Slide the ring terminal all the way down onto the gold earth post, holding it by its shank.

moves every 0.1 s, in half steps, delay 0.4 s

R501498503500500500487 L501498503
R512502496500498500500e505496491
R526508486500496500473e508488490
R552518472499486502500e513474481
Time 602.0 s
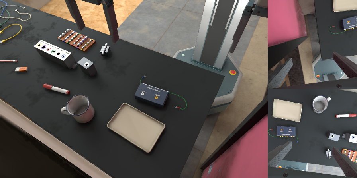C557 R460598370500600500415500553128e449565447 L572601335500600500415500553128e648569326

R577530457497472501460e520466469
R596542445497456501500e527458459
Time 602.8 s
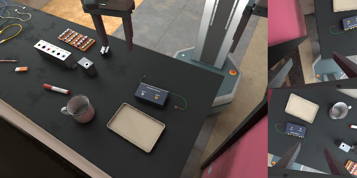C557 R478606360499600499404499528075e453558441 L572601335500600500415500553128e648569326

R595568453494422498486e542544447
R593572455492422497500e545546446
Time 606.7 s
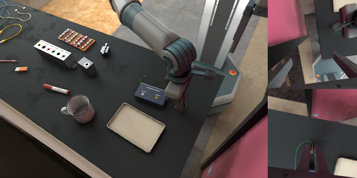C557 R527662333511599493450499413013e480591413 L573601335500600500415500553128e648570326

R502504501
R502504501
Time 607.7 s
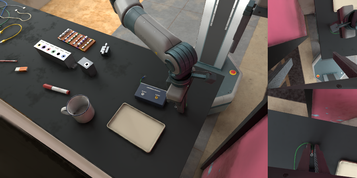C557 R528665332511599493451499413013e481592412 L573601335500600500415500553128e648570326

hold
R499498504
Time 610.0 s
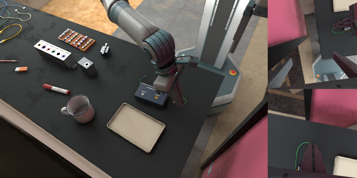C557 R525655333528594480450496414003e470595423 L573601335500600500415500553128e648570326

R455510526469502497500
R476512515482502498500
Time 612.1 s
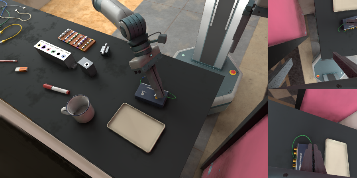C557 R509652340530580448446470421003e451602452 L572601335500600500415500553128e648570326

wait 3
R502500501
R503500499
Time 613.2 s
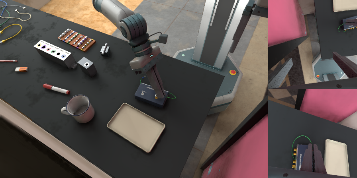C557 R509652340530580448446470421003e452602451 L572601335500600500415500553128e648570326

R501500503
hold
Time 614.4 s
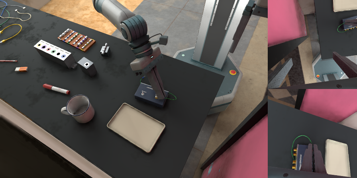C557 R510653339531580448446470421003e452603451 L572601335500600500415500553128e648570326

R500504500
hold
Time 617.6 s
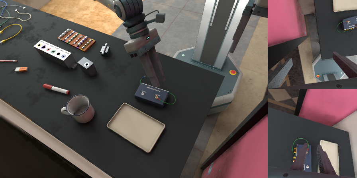C557 R507636343530580448446469422030e448593453 L572601335500600500415500553128e648570326

done
